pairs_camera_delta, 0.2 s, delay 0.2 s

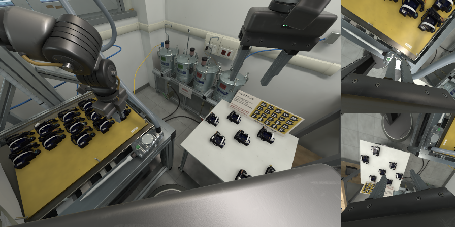R 189 -88 275, 0 63 78, -96 -20 17, 62. L -208 15 467, -8 59 80, 38 -73 57, 14. Base. Head -9 51. Camera 1466, 0 -63 -78

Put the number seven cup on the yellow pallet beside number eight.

R: position x=+0 y=+0 z=-1 rotation rx=+0.0 ry=-0.1 rz=+0.0 | L: position x=+70 y=-16 z=-18 rotation rx=-0.1 ry=-3.1 rz=-4.3 | head pan=-0.1 tilt=+0.0
